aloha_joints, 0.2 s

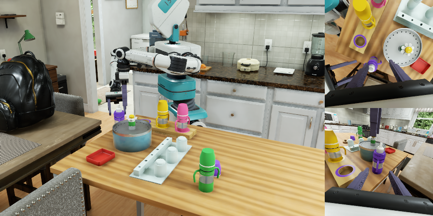R joints 86 29 -118 100 -131 -6 30, 467 100 81, 20 90 -40, 98 -22 0, 75. L joints 106 50 -95 101 -78 95 -145, 459 245 194, 0 0 -100, 27 96 0, 77. Torso joints 398. Base. Camera 877 1780 715, -36 -87 -33, -92 38 0
[1.858, 0.875, -1.661, 1.769, -1.367, 1.660, -2.523, 0.60, 1.493, 0.513, -2.054, 1.752, -2.283, -0.097, 0.515, 0.58, 0.398, 0.000, 0.000, 0.000]

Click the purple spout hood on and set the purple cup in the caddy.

[1.888, 1.055, -1.660, 1.845, -1.372, 1.707, -2.438, 0.60, 1.679, 0.615, -2.054, 1.965, -2.195, 0.131, 0.582, 0.58, 0.398, 0.000, 0.000, 0.000]
